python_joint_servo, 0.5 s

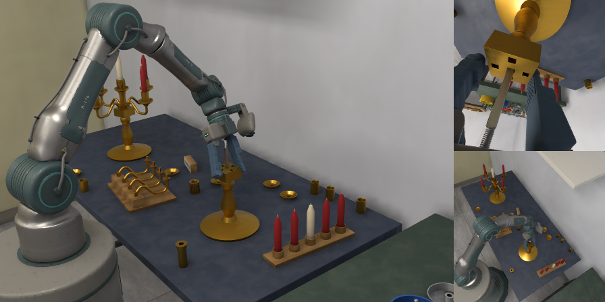R joints -7 33 102 -39 58 124, 574 -68 189, -1 -54 -84, 100 -3 0, 68. Torso joints 125. Base. Camera -338 -1149 841, 58 72 -39, 77 -64 -5
arm.servo_j([-0.122, 0.569, 1.774, -0.688, 1.009, 2.161])
arm.gripper.move(0.068)
torso.move(0.125)
base.move(0.000, 0.000, 0.000)

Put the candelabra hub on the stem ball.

arm.servo_j([-0.160, 0.567, 1.743, -0.662, 1.053, 2.163])
arm.gripper.move(0.069)
